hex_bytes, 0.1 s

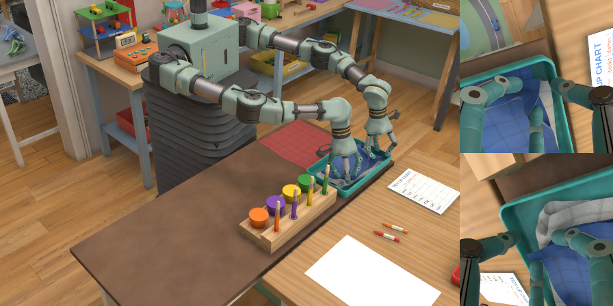R 389 957 1191, 20 96 -21, 12 19 98, 44, tips 0 -30 147, 26 15 147, -26 15 147. L 536 958 1326, 18 98 -11, 84 -22 -51, 40, tips 0 28 146, 24 -14 147, -24 -14 147. Base. Camera 1009, -1 59 81, 100 1 0

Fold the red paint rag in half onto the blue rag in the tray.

7F47EC7B2800800800B178008008008008008008008008008028087A88057F47F1B72800800800800800800800800800800800800
